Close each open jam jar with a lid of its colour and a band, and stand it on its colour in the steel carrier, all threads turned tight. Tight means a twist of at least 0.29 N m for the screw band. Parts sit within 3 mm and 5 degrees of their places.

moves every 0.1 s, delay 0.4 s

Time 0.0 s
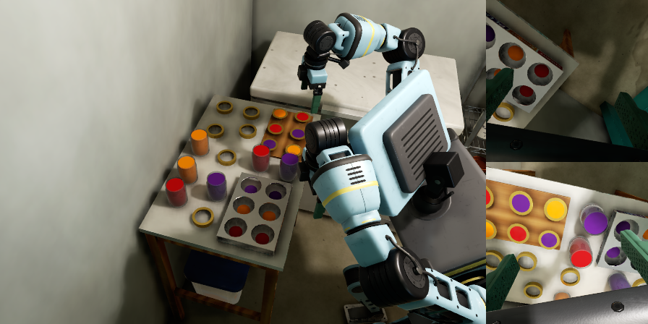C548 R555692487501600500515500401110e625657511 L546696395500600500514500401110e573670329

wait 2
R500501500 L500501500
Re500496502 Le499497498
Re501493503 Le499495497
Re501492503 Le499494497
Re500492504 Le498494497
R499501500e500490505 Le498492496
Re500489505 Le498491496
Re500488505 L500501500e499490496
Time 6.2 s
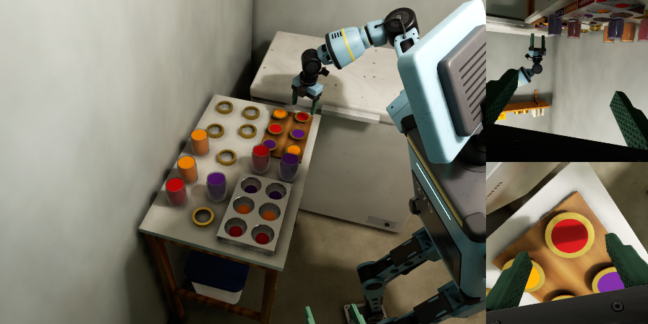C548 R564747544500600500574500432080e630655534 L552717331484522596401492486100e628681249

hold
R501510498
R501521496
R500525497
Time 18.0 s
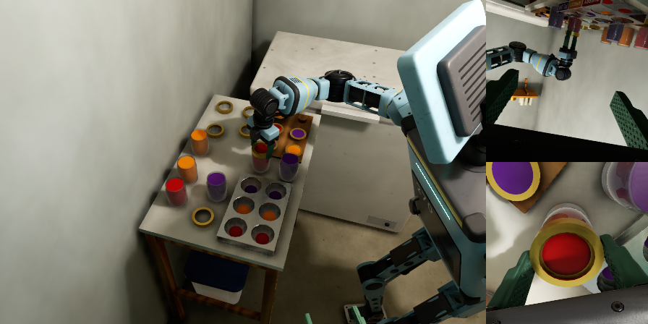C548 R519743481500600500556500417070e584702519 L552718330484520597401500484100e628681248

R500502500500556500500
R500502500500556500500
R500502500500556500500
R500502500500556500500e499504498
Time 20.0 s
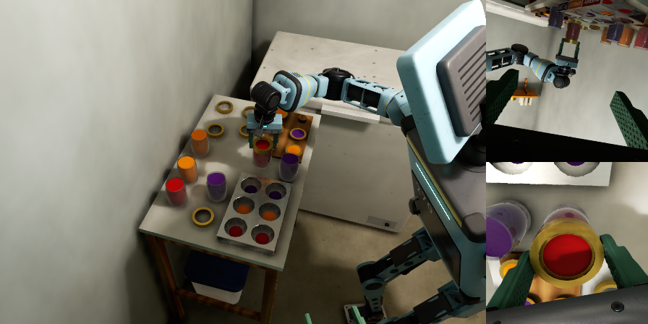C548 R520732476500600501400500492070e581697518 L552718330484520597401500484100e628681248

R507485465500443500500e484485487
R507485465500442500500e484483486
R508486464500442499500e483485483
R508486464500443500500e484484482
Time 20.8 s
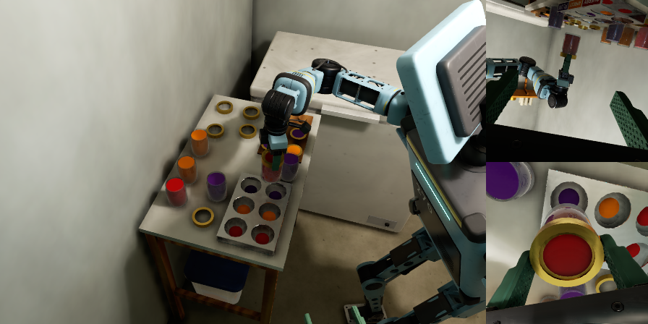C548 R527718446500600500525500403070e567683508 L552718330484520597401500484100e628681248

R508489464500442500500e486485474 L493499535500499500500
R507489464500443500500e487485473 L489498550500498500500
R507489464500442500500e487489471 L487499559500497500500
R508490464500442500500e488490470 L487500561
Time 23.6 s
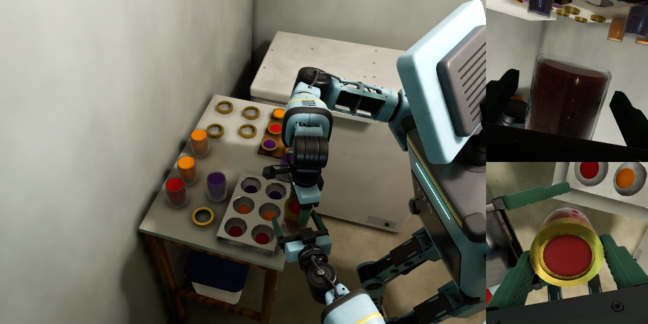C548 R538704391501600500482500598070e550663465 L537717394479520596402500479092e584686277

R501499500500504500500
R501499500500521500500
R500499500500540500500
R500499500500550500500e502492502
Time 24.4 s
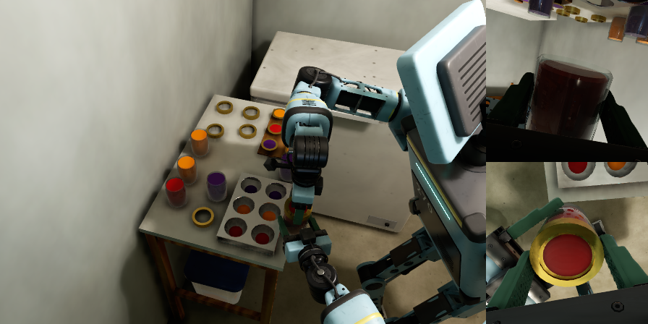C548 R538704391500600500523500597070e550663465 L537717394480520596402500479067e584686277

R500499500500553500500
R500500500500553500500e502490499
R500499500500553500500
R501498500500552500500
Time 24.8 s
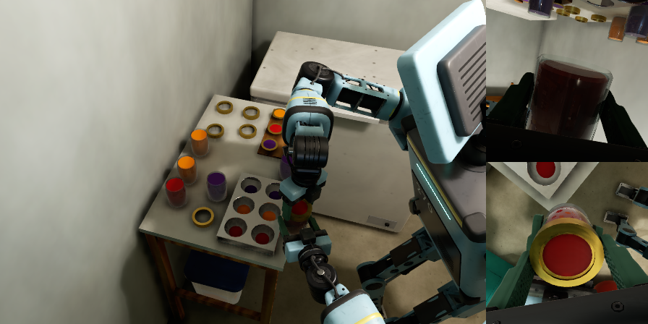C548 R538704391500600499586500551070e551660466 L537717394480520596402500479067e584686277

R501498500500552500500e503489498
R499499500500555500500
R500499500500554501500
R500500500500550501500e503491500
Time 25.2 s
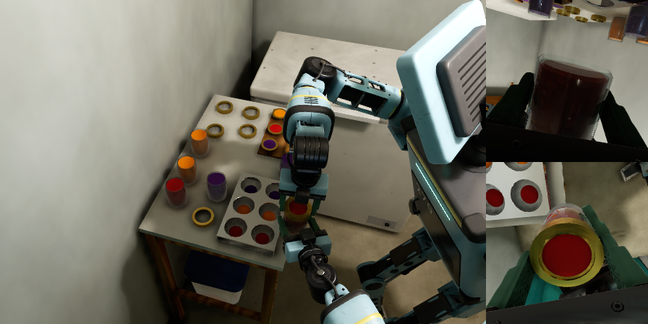C548 R538704391500600500597500476070e551656466 L537717394481519596402500480067e584687277

R500499500500541501500
R500499500500525500500
hold
R500499500500505501500
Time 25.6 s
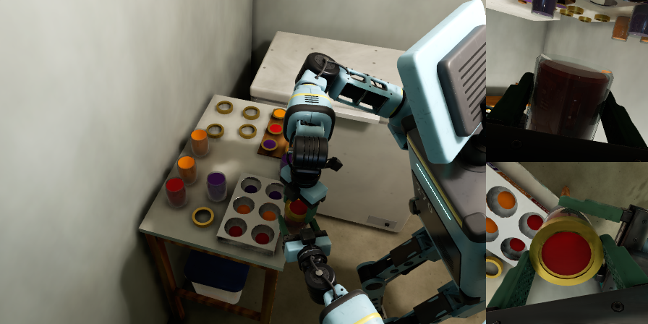C548 R538704391500600500554500416069e552653466 L537717394482519597402499482068e584687277

hold
hold
R501499500500503500500 L498499500500497499532
hold
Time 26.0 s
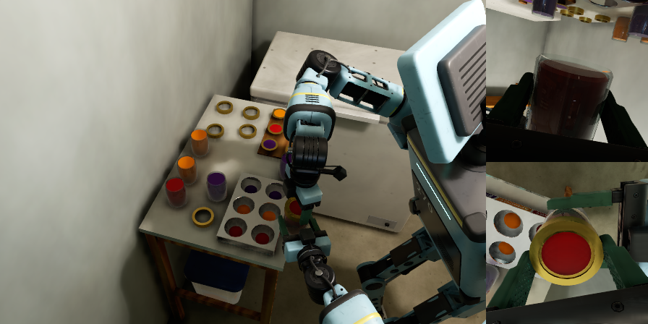C548 R538704391501600500529500404069e553651466 L537717394482519596402499482068e584686277

R500498500500502501500 L500500500
R498499501 L502500497
R493507505500497500500 L504500485
R485516511500494499500 L507500469
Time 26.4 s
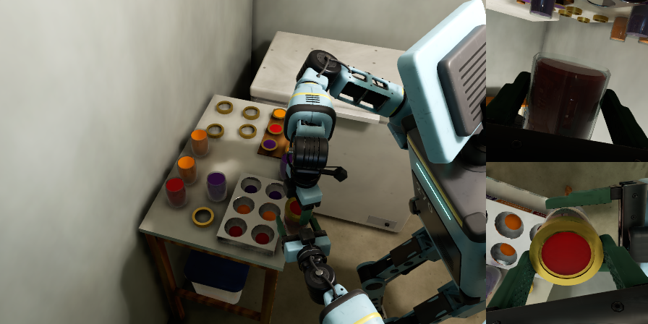C548 R538704391500600500526500403069e553651466 L536717394481520596402499481083e584686277

R476525517500491500500e497515511 L509500455
R470532521501490500500e497518511 L512500447
R469535522501490500500e497521511 L513500444500501500500
R471535521500490500500e497523510 L514500443500502500500
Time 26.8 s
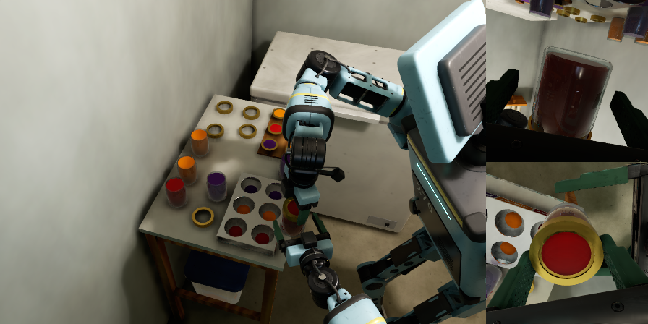C548 R536706392500600500528500404069e553652467 L538717390480520596402500479100e586686275

R478528516500492500500e498517506 L514498444
R487523510500494500500e499512504 L514500444500502500500
R494511504 L514500444500503500500
L513500446
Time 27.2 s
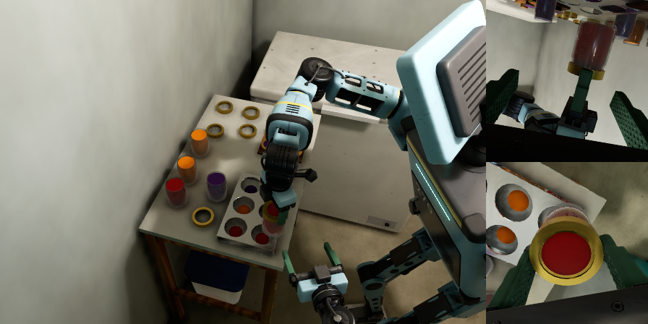C548 R523721401500600500542500409069e551660471 L543717367480520596402500480100e601684261

L511500455
L508500466500502500500
L504500481
hold
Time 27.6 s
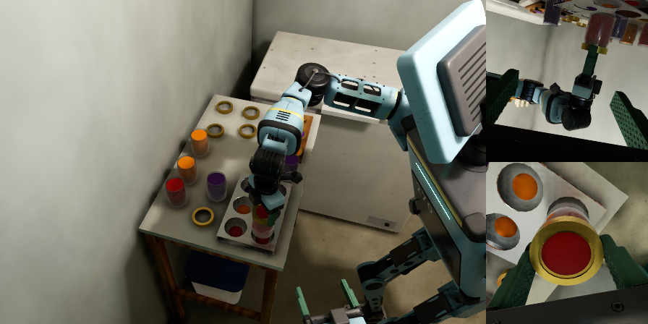C548 R518729405500600500548500413069e551666474 L549716342483520596402500482100e619681251

hold
L500500500
R501500499
R501509499501500500500
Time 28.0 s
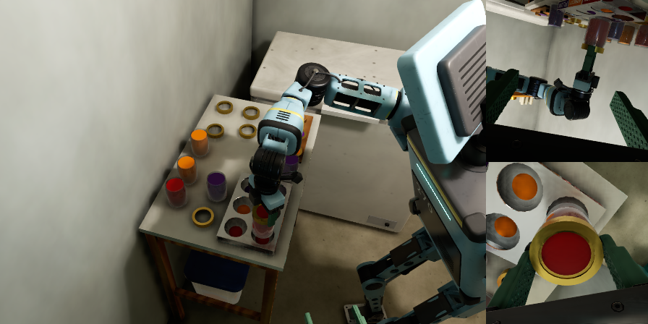C548 R518729405500600500548500412069e551666474 L552716330484520597401500484100e628681248

R501519499502499500500
R501526500
R501526500
R501521500
R500512500
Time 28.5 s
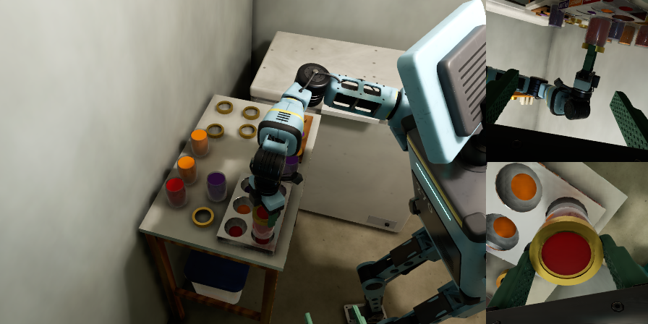C548 R518731405500600500548500412069e551667473 L552716330484520597401500484100e628681248

R500505500
hold
hold
R500502500500501500511
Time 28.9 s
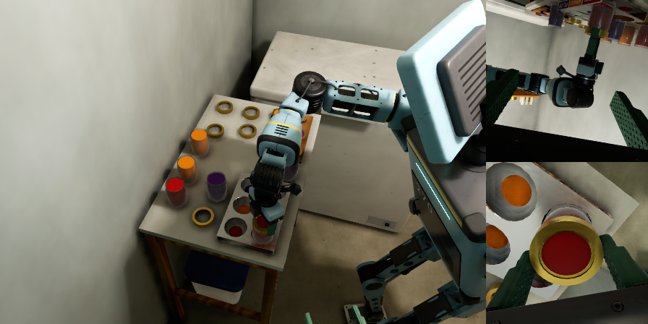C548 R519742405500600502549501413069e550673472 L552717330484520597401500484100e628681248

hold
R500502500500501500500
R500498500
R502486504500500500500e502489505
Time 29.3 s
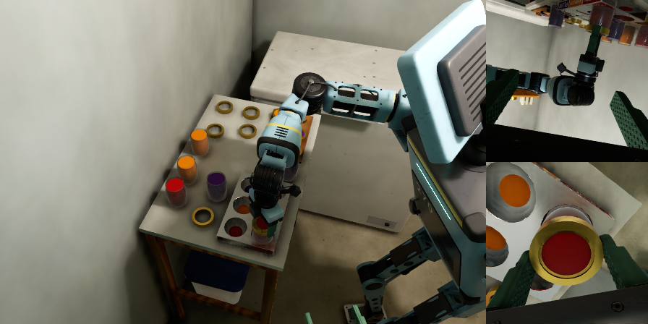C548 R518743405500600501549501413069e550674472 L552716330484520597401500484100e628681248

R504474512500498500500
R511474533500496500500
R518483553500496500500
R520490563500496500500e527493559
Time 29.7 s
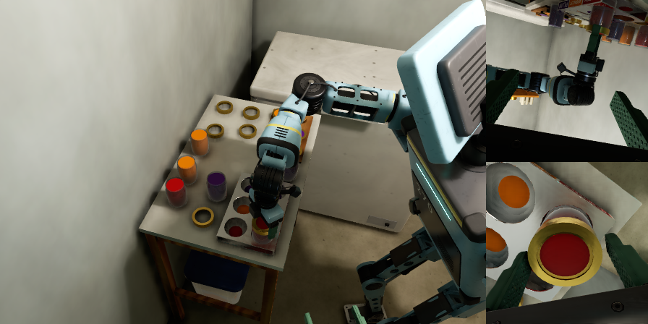C548 R519743405500600501548501412080e550674472 L552717330484520597401500484100e628681248

R521494564500496499500
R522496565500495499500
R522497565500495499500
R522499565501496500500
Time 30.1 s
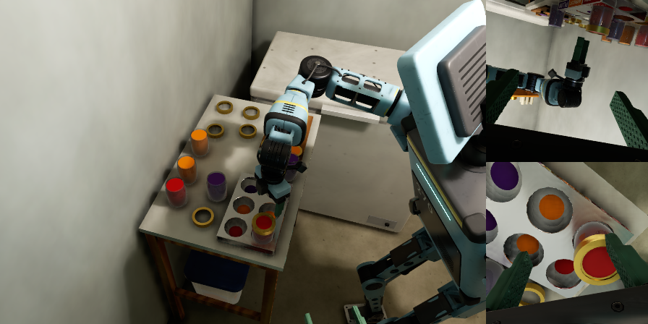C548 R524733421499600501552501415080e555668486 L552716330484520597401500484100e628681248

R522501565501496500500e551507545
R522502565500495499500e555509540 Le500498500
R522503563500495499500
R522505565501496500500
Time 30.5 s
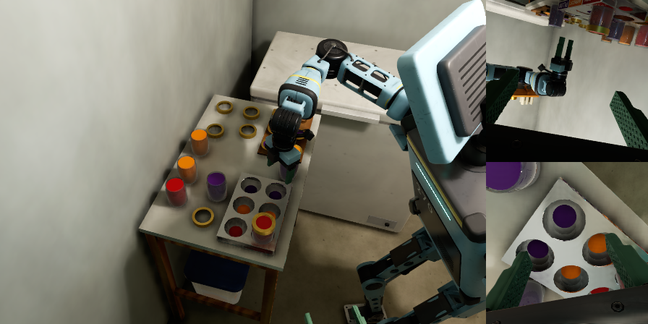C548 R533732449500600500558500419080e571669511 L552716330484520597401500484100e628681248

R523509565501496499500 L501502501500500499500
R522510563501496499500
R521514562501496500500 L500500500
R520520559500496500500e547514505
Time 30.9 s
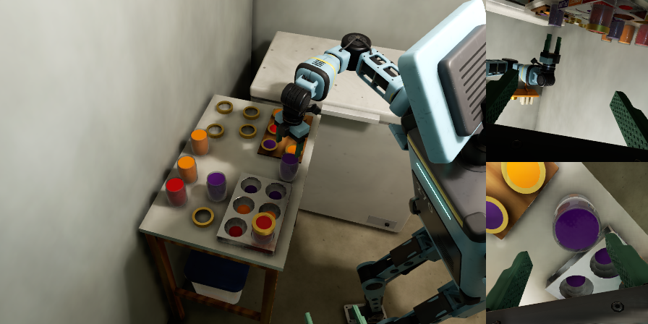C548 R543733477500600500564500423080e594673529 L552716330484520597401499484100e628680248

R519526555500495499500e539514502
R513529538500496499500
R507529522501497500500
R503519508
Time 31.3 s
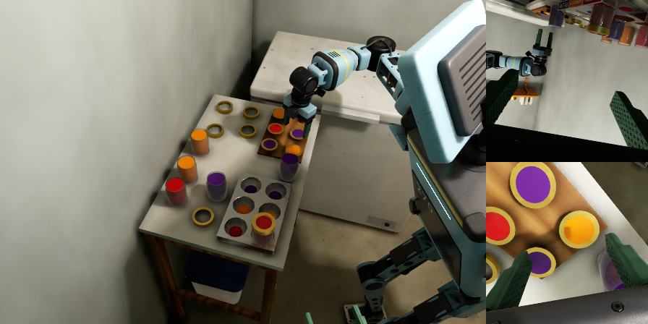C548 R552738504499600500568500427080e619680537 L552717330484520597401500484100e628680248

hold
R500501499
R500500500
R500501500
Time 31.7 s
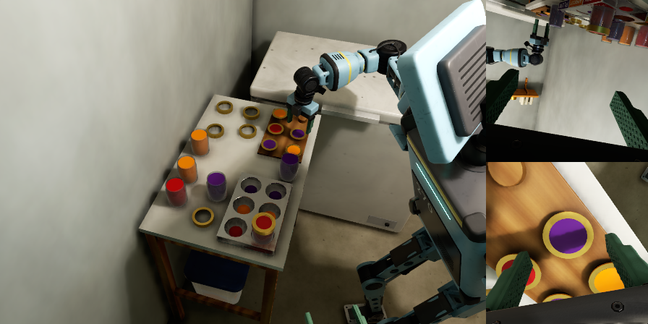C548 R557750518500600500572500431080e630684537 L552716330484520597401500484100e628680248

R500505499
R501511498
R501516498
R500519499
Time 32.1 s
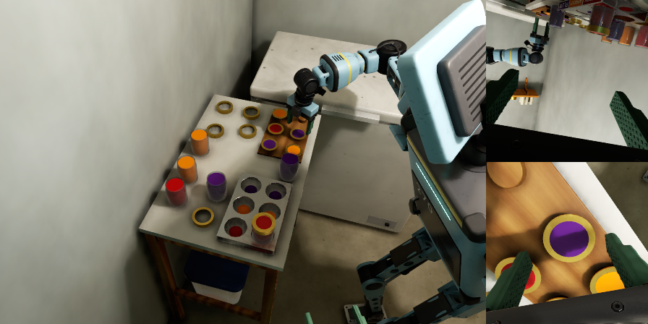C548 R557751518500600500572500431080e630684537 L552717330484520597401500484100e628680248

R500513500
hold
hold
R500500500
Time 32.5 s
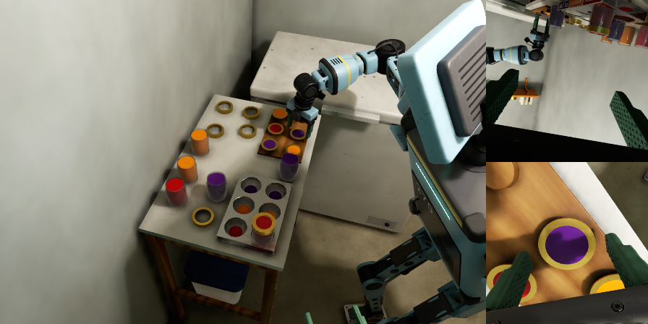C548 R558756518500600500572500431080e630683537 L552717330484520597401500484100e628680248

R500500500500500500481
hold
R500500500500501500500
hold
hold
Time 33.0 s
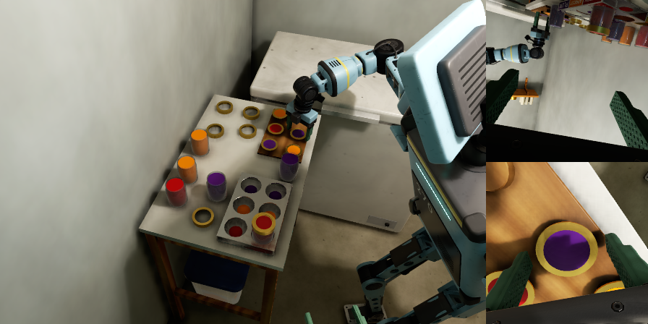C548 R557758518500600500572500431080e629683537 L552716330484520597401500484100e628680248

hold
R500498500
R500488498500497500500
R498475494500493500500
R494466481500487500500
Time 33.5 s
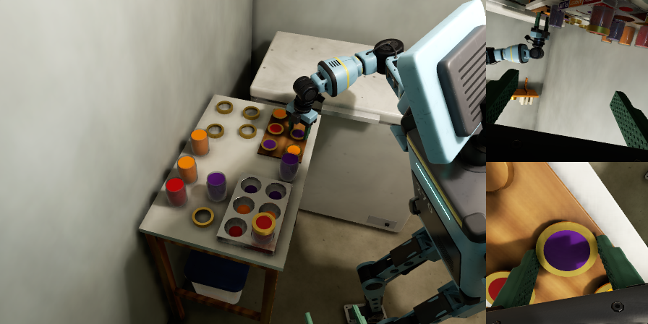C548 R557758518500600500571500430063e629683537 L552717330484520597401500484100e628680248

R490463467500482500500
R487465456500479500500
R486471452500479499500
R485476449500479499500
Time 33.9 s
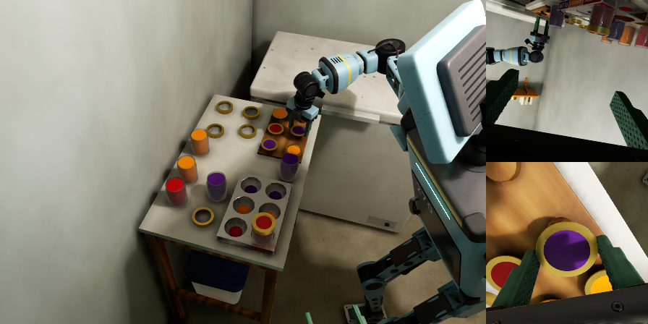C548 R557751516500600500576500435063e629683537 L552716330484520597401500484100e628680248

R485479448499479500500
R485484447499480500500
R485490449500481500500e454485485
R489501462500484500500e466488487
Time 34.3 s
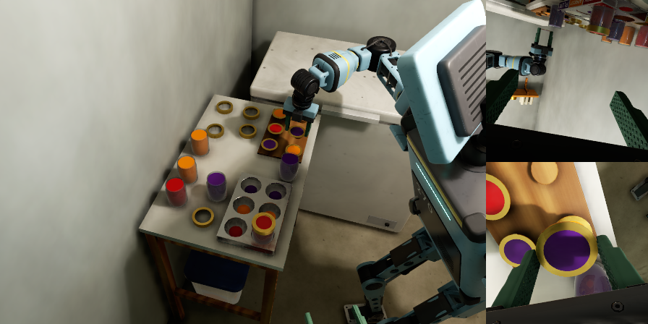C548 R552737497500600500593500462063e619680537 L552717330484520597401500484100e628680248

R493509477500489500500e479494491
R498509490499494500500
L500498500
hold
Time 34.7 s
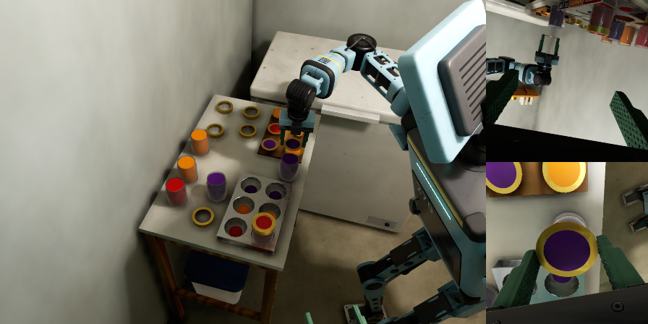C548 R545731475500600500600500491063e600675531 L552716330484520597401500484100e628680248

hold
R500511501501500500500
R500521501502500500500
R500519501
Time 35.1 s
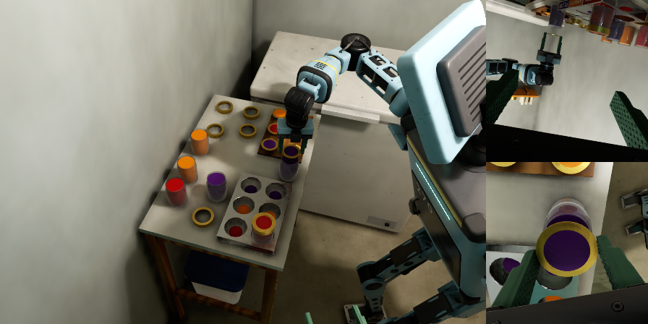C548 R544734471500600500600500499063e594674529 L552716330484520597401500484100e628681248

R500512500
R500505500
hold
hold
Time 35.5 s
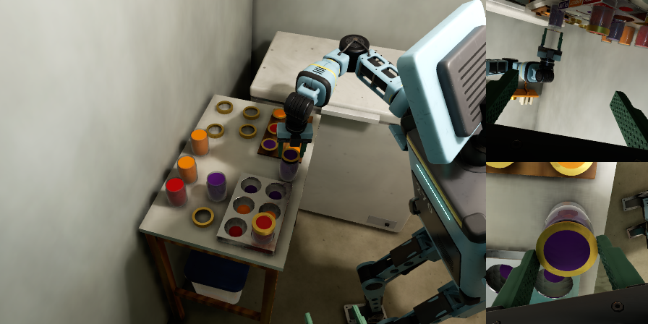C548 R544739471500600501600500499063e594675529 L552716330484520597401500484100e628681248

R500500500500501500523
hold
R500500500500501500500
R500498500
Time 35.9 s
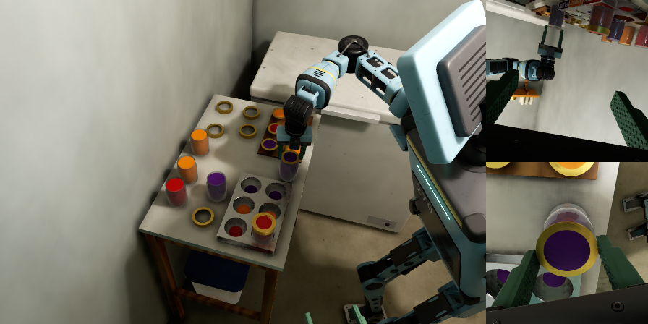C548 R544741471500600501600500499063e593676528 L552716330484520597401500484100e628681248

R498488503500498500500
R494479509500494500500
R484483525500490500500
R474492540500486500500
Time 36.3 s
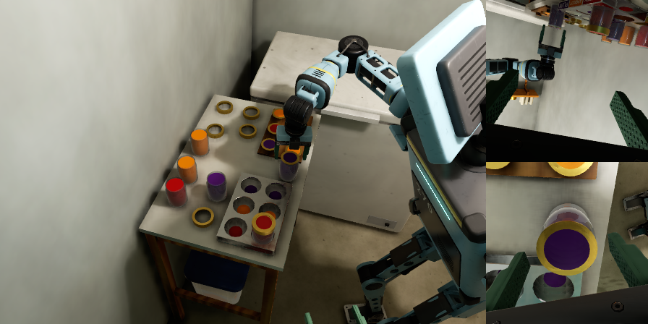C548 R544741471500600501600500498086e593676528 L552716330484520597401500484100e628681248

R470503547500485499500
R469509549500485499500
R469514548500484500500e495500498
R469517548500483500500e492500496
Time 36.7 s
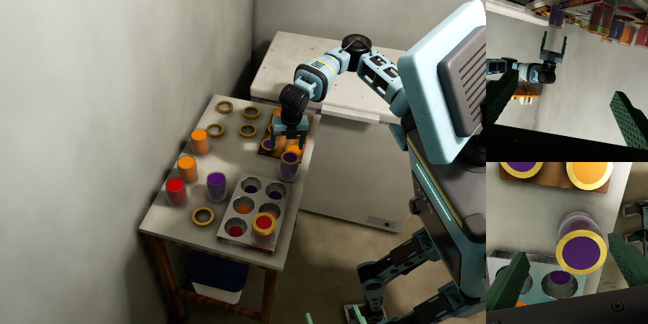C548 R539735479499600501600501509086e595675529 L552716330484520597401500484100e628681248

R469518548501484500500e488500494
R470521546501484500500
R471522544500484500500
R473524541500485500500
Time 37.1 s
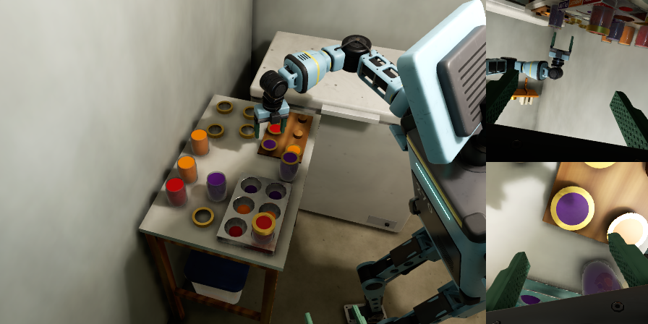C548 R526739499500600500595500532086e596676530 L552716330484520597401500484100e628680248

R479524531501488501500
R487521519501491501500
R494513508
hold
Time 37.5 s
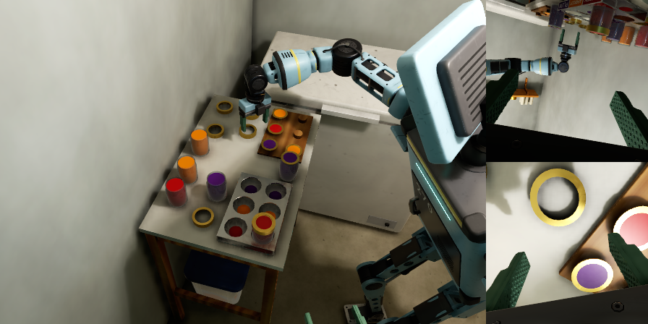C548 R513748519501600499584500554086e588677526 L552716330484520597401500484100e628681248

hold
R500500500500499500500
hold
R500500500500500500500
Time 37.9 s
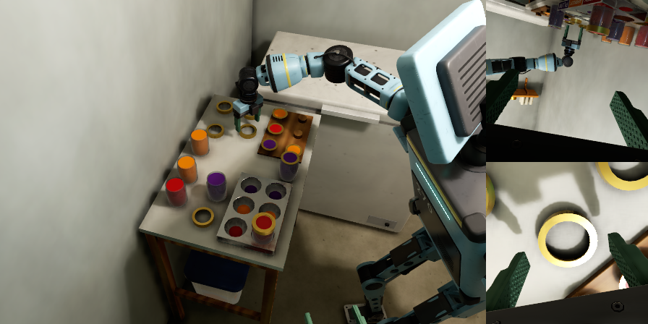C548 R508755527500600500578500562086e582681521 L552716330484520597401500484100e628680248

R500501499
R500508499
R501517499
R501522499
R501521499e494504496
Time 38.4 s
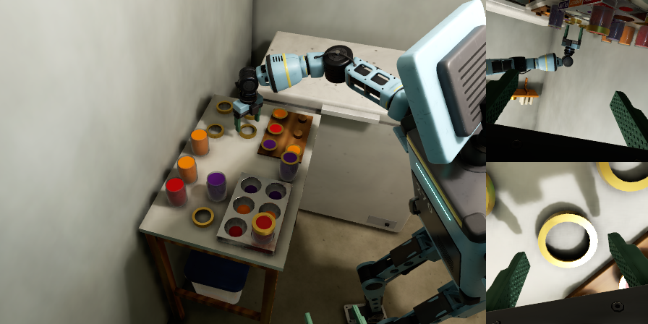C548 R508755527500600500578500563086e582681521 L552716330484520597401500484100e628680248

R501513500e495500497
Re499502500
hold
hold
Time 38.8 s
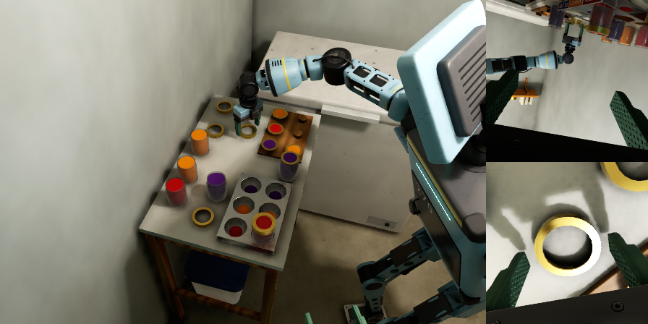C548 R508761526500600500578500563086e581683521 L552716330484520597401500484100e628681248

R500500500500501500472
hold
hold
hold
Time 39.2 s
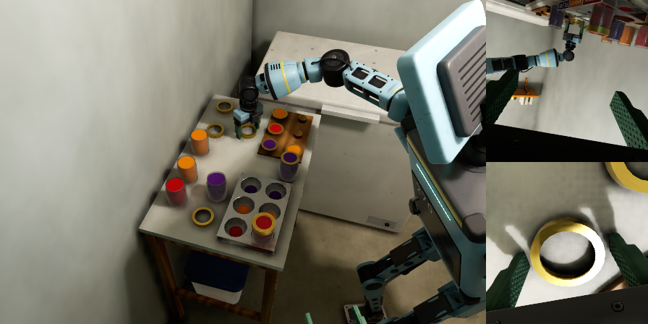C548 R508764526500600500578500563086e580684520 L552717330484520597401500484100e628681248

hold
R500498500
R500486499500498500500
R502472496500494500500
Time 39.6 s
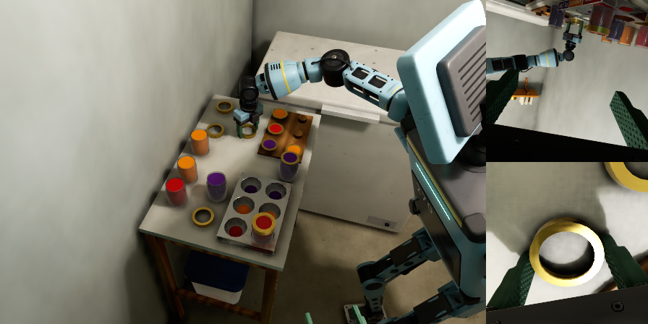C548 R508764526500600500579500562070e580684520 L552716330484520597401500484100e628681248

R510462485500487500500
R518459472500482499500
R525463462500480499500e523485514
R529470455500479499500
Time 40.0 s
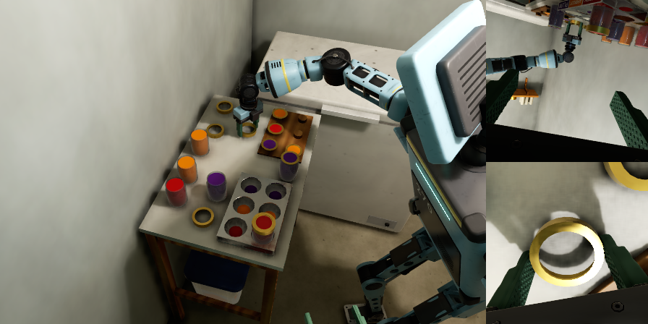C548 R508760526500600500577500564070e581683521 L552716330484520597401500484100e628681248

R531477451500479499500
R532482451499479499500
R533485449499479499500
R534489448499479499500
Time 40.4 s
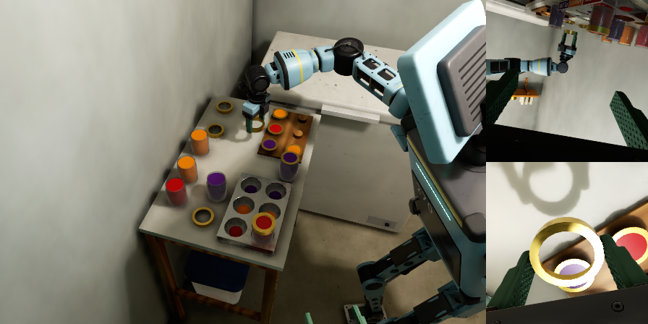C548 R517744513500600500557500582070e590677526 L552716330484520597401500484100e628680248

R533493448499480499500
R531497451500480499500
R525505461500483499500e491497496
R517510474499488499500e494498497
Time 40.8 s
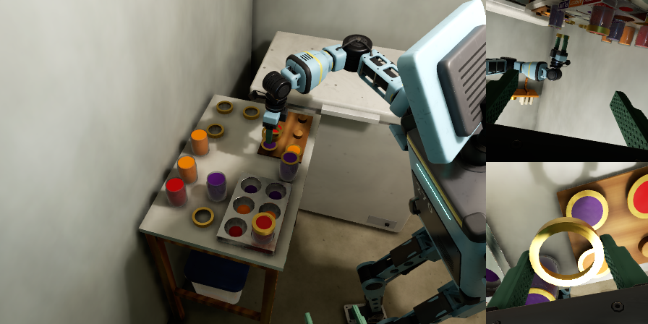C548 R531736491500600500528500596070e596675530 L552716330484520597401500484100e628680248

R508508487499494500500e497499499
R502503496499498500500
hold
hold
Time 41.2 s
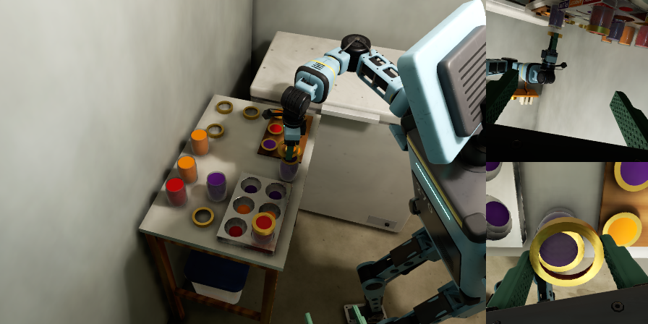C548 R543736473500600501502499600070e595675529 L552717330484520597401500484100e628680248

R500505501
R501510501
R501510501
R500506500
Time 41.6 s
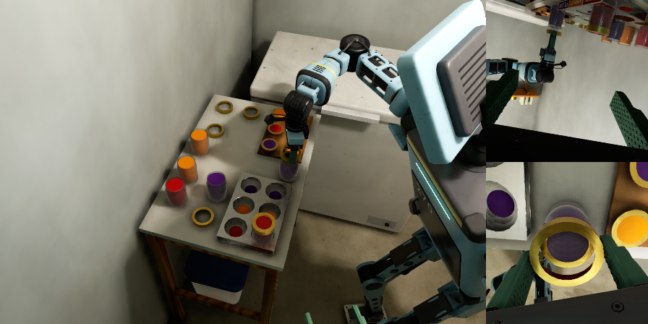C548 R544737471500600500498500600070e594675529 L552716330484520597401500484100e628681248

R500503500
R500502500
R500503499
R500503499
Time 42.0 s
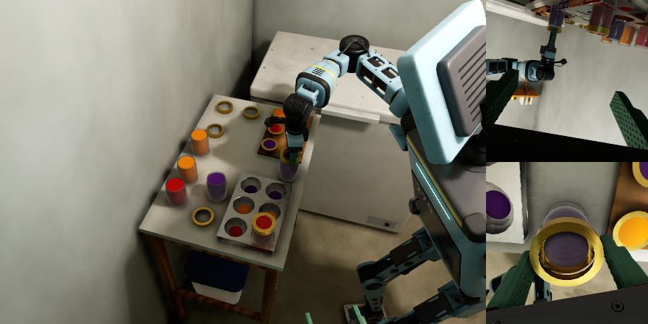C548 R545741471500600500499500600070e594675529 L552716330484520597401500484100e628681248

hold
hold
R500500500
hold
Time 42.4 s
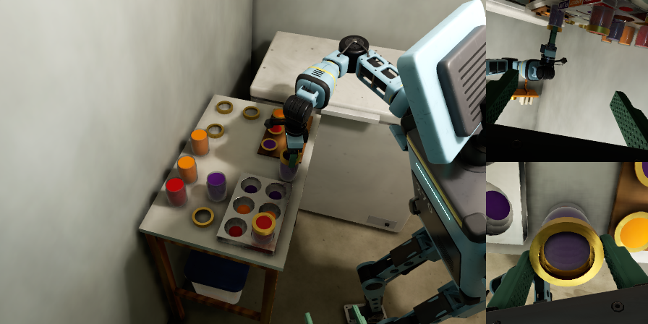C548 R545742471500600500499500600070e594676529 L552716330484520597401500484100e628680248

R500501500500502500500
R500503500500511500500
R500504500500523500500
R500503499500538501500
R500502499500549501500
R500502500499555500500e499500499
R500502500499557500500
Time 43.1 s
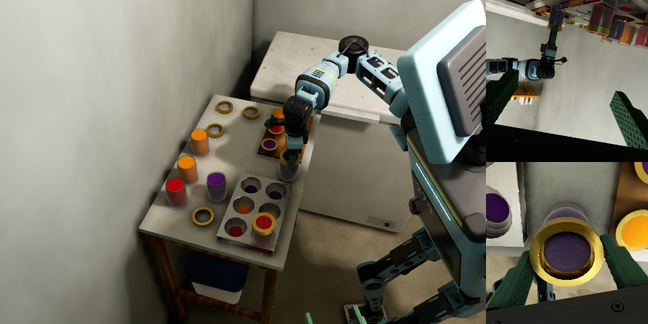C548 R545743471500600500506500600070e594676529 L552716330484520597401500484100e628680248

R500502499499557501500
R500502499499557501500e500500500
R500502499499557501500
R500502499499556501500
